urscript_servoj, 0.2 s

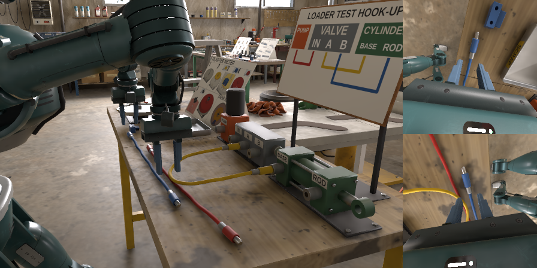R joints 109 30 -116 115 99 -73 168, 382 -110 75, -1 -8 -100, -100 -4 1, 34. L joints 71 79 -73 122 83 -93 136, 357 358 76, -1 8 -100, 100 6 0, 34. Torso joints 388. Base. Camera 210 -836 390, 32 90 -30, 94 -33 -1
servoj([1.9084, 0.5185, -2.0193, 2.0115, 1.7221, -1.2825, 2.9306]) # right
rq_move(177) # right
servoj([1.2361, 1.3872, -1.2771, 2.1368, 1.4481, -1.6278, 2.3672]) # left
rq_move(177) # left
set_torso([0.388])
set_base([0.000, 0.000, 0.0000])

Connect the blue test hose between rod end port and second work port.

servoj([1.8868, 0.5160, -2.0329, 2.0105, 1.6953, -1.2664, 2.9386]) # right
rq_move(207) # right
servoj([1.2127, 1.3842, -1.2891, 2.1251, 1.4253, -1.5995, 2.3615]) # left
rq_move(198) # left
set_base([0.000, 0.000, -0.0003])
